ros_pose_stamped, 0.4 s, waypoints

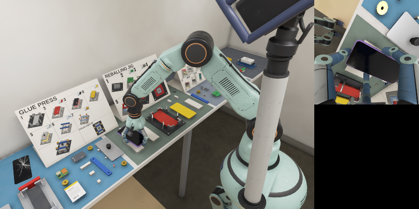R 462 195 74, 0 0 -100, 100 -5 0, 82, tips 0 -49 147, 44 24 146, -42 23 147. Base. Camera -95 710 839, 51 -62 -59, -78 -63 -1
pose: {position: {x: 0.4623, y: 0.1948, z: 0.0743}, orientation: {x: -0.724, y: -0.690, z: 0.002, w: 0.000}}
gripper: {position: 0.0821}
thumb: {thumb_x: 0.0000, thumb_y: -0.0489, thumb_z: 0.1465}
index: {index_x: 0.0442, index_y: 0.0244, index_z: 0.1463}
middle: {middle_x: -0.0416, middle_y: 0.0234, middle_z: 0.1465}
base: {forward: 0.0000, left: 0.0000, turn_left: 0.000}

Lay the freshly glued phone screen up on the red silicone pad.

pose: {position: {x: 0.4508, y: 0.0477, z: 0.0963}, orientation: {x: -0.739, y: -0.674, z: 0.001, w: 0.001}}
gripper: {position: 0.0672}
thumb: {thumb_x: 0.0000, thumb_y: -0.0392, thumb_z: 0.1456}
index: {index_x: 0.0298, index_y: 0.0170, index_z: 0.1445}
middle: {middle_x: -0.0271, middle_y: 0.0160, middle_z: 0.1441}
base: {forward: -0.0001, left: 0.0001, turn_left: 0.000}
